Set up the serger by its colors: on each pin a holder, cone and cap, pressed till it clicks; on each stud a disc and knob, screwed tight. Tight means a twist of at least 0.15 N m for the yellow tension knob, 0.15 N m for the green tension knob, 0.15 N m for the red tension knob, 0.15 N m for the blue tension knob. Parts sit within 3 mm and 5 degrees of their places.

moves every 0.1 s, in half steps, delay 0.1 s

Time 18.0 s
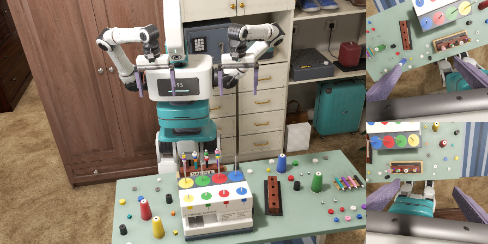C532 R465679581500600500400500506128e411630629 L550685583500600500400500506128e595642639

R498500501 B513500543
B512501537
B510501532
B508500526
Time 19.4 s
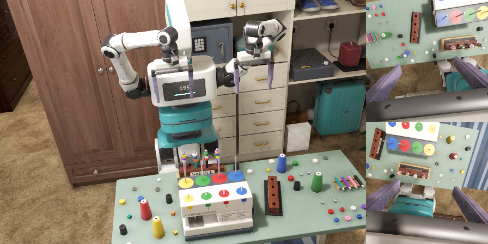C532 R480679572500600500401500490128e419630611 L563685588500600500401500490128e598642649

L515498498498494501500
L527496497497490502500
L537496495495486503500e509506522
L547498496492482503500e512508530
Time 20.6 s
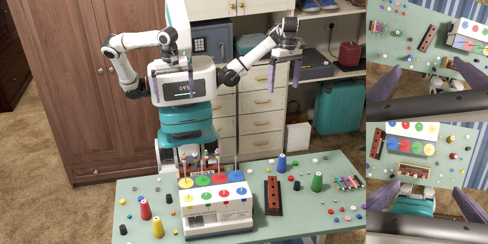C532 R480679572500600500401500490128e419631610 L598687588491598483415483450128e610655667

L588554513495470515500e529558527
L582566510498470515500e527562523
L575578507500472514500e526566515
L565586502502476515500
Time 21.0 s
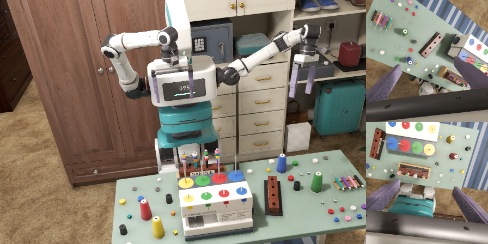C532 R480679572500600500401500490128e419631610 L619701591483595475434470431128e617672674

L553594495504480514500
L540600489506484513500e520568487
L526602481507486512500e519570478
L512602474509490511500e516564469
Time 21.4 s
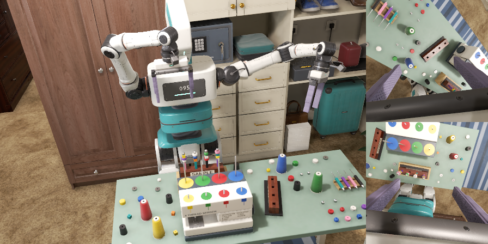C532 R480679572500600500401500490128e419630611 L629722589475594475448465422128e622687671

L501598468511494507500e513556461
L493592462512498504500e509552454
L488584458510500501500e504542450
Re502500499 L482576457511502498500e501534450
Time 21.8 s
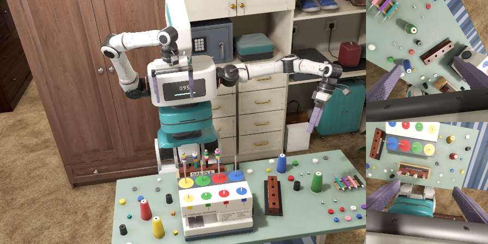C532 R480679572500600500401500490128e419630611 L630740583471594480453468418128e624696664

L479566456510504494500e499528446
L478556450510508489500e498520440
L480550453510508489500e496512441
L485538457509508487500e493502448
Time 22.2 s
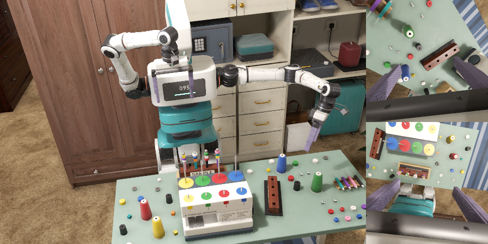C532 R480679572500600500401500490128e419630611 L626755573474596489449476417128e624702652

L490530461507508484500e492500450
L492520465505506482500e492494458
L496514467504506483500e493488462
L497508469503506486500e491488463
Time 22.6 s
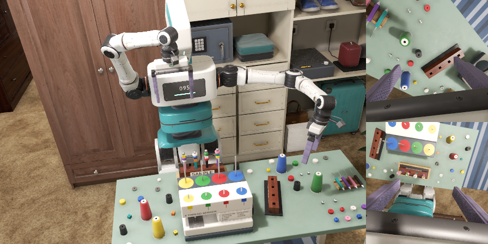C532 R480679572500600500401500490128e419631611 L623762564484599496442487419128e622702641

L500504474503506486500e492488469
L502500477503506486500e492488472
L504498481501504487500e495492477
L503498486501502490500e495494484
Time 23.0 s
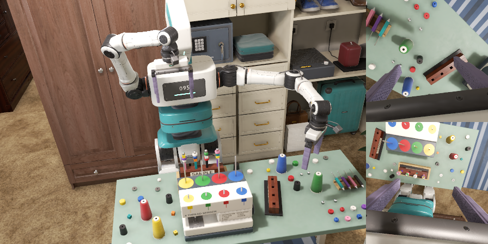C532 R480679572500600500401500490128e419630611 L623763558494600499438496422128e620699634

L503498489500502493500e495494492
Le496494493
L501500497
hold
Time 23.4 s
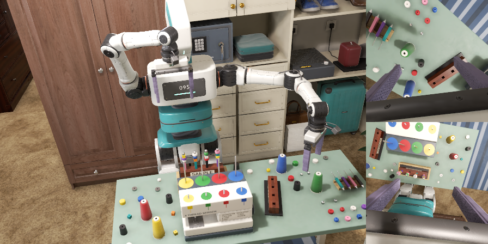C532 R480679572500600500401500490128e418630610 L624763556500600500437500423128e619698631

hold
R496524500
R492552498
R486580497
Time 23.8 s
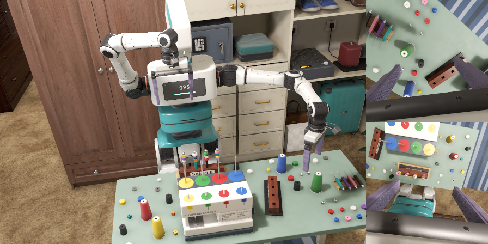C532 R480683572500600500401500490128e417630610 L624763556500600500436500423128e619698631

R482596495e461528475
R481602496
R483602496
R483604496
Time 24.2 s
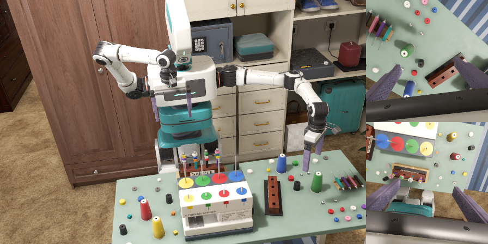C532 R476704571500600500401500490128e410635605 L624763556500600500436500423128e619699631

R482604497e482520478
R482604497e488518481
R482602497500500500460e492522476
R482604497500500500460e496526472
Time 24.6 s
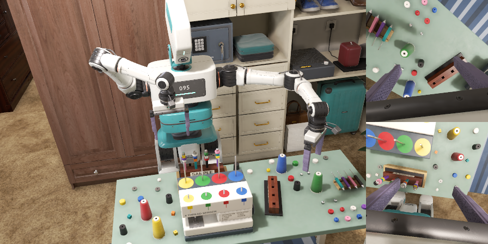C532 R472727570500600500401500490128e406640600 L624763556500600500436500423128e619698631

R482604495500500500460e501526471
R482602495500500500460e497538462
R483602496500500500460e484560449
R482604497499502498460e480572446
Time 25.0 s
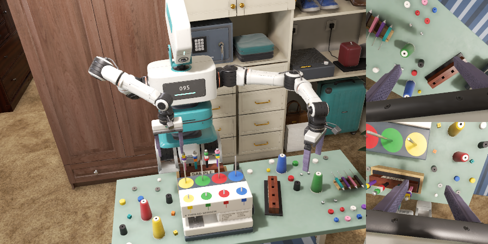C532 R468749569500600501401500490088e405647593 L624762556500600500436500423128e619699631

R482604497e481578451
R482602495e481586455
R482602495e483590461
R482604495e484590467
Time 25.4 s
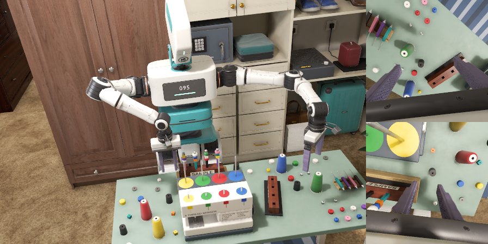C532 R464775568500600501400500490048e400669579 L624763556500600500436500423128e619699631

R483604496e487592472
R483602496e487596480
R483600496498500501500e487590487
R488584496e493572493
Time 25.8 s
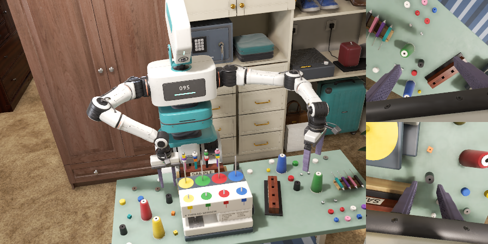C532 R461795568500600501400500491048e398685575 L624763556500600500436500423128e619698631

R493562497e492560498
R497532499e494540502
R498510501e494512502
hold
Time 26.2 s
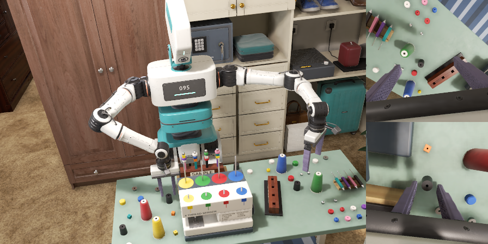C532 R459807567500600500400500490048e397698574 L624763556500600500436500423128e619698631

hold
R500518500
R500534500
R500540500
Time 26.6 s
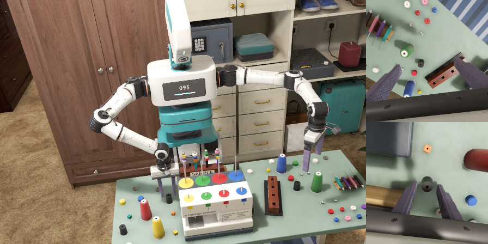C532 R459809567500600500400500491048e397699574 L624763556500600500436500423128e619698631

R500534500
R500522500
hold
hold
